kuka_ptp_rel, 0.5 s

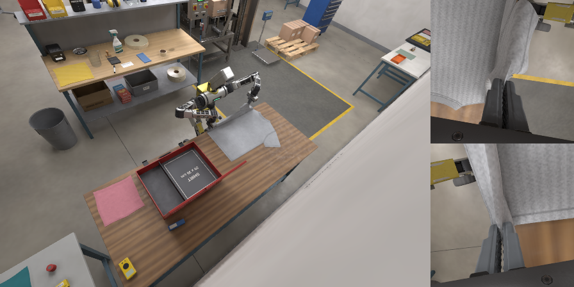R joints 137 60 -123 130 -60 87 -26, 290 -225 66, -14 0 -99, 99 -3 -14, 5. L joints 142 61 -114 115 -53 106 -39, 313 268 169, -14 1 -99, -99 3 14, 3. Torso joints 255. Base. Camera 1167 -1127 1512, -39 46 -80, 63 76 13

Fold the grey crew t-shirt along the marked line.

R: PTP_REL {A1 -3.51, A2 -2.70, A3 -0.26, A4 -6.13, A5 3.26, A6 1.62, A7 -4.08}
R: GRIP(6.9)
L: PTP_REL {A1 -7.11, A2 -6.83, A3 -1.11, A4 -11.13, A5 -0.72, A6 0.35, A7 -5.61}
L: GRIP(0.0)
